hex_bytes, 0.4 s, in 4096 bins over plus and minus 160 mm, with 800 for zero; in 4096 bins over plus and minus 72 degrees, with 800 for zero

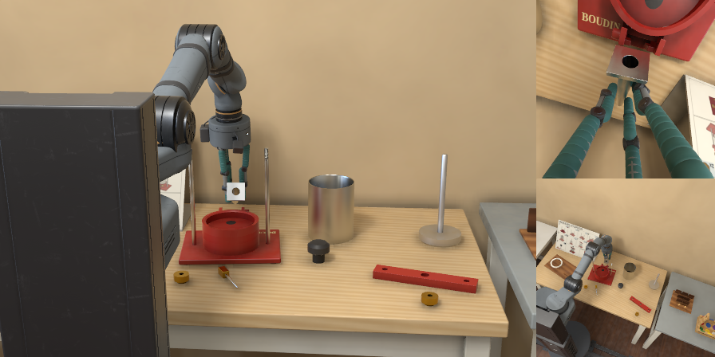R -95 635 1818, 2 99 10, -54 10 -84, 29. Base. Camera 723, 0 31 95, 100 1 0

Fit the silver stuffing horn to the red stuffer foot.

7B87619C48927E783CCF2800800800
